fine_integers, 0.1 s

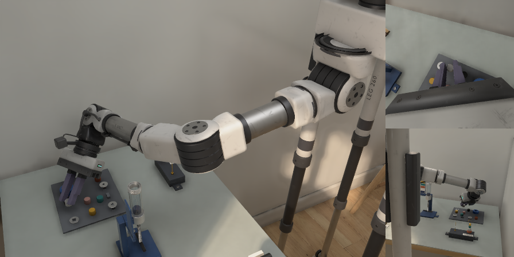R 852 -249 53, 57 39 -72, 57 -82 1, 17. Base. Camera 892 516 724, -39 -74 -55, -88 47 0
85158,-24865,5300,-25993,-8216,-10503,1714,0,0,0

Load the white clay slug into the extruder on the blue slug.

84046,-22936,10171,-26725,-6814,-10792,1245,-1,4,0
